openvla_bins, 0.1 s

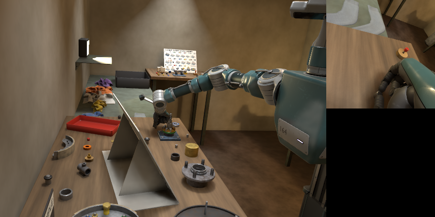R -38 102 1517, -22 92 33, 33 -24 91, 1, tips 18 34 107, 19 56 108, 7 44 68, -10 41 60, -21 40 54. Base. Camera 555, 8 -95 -29

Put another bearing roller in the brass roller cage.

132 119 125 128 129 129 0 128 128 128 128 128 128 128 128 127 128 128 128 128 128 128 128 128 128
